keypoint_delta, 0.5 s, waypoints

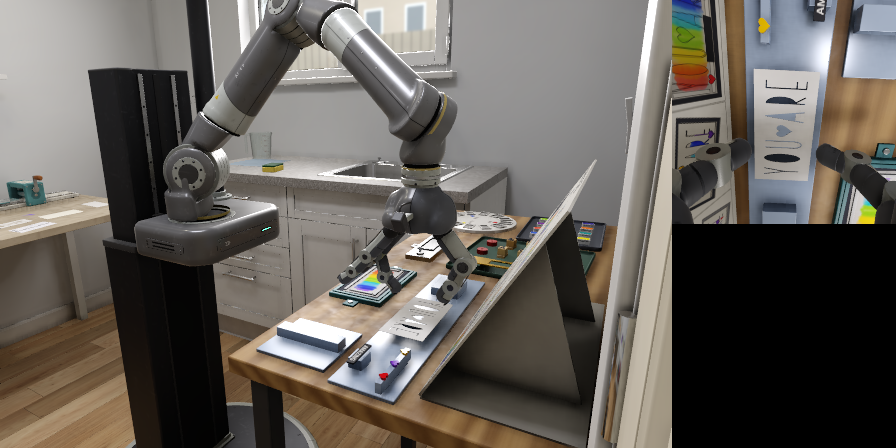R 128 308 716, 0 100 0, -85 0 52, 61, tips 0 -43 168, 30 123 159, 0 41 170, -30 122 159. Camera 379, -1 26 97, 100 2 0

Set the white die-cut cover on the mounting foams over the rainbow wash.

R499536501504500497496500502t500500500i500503497m500500500r500503497
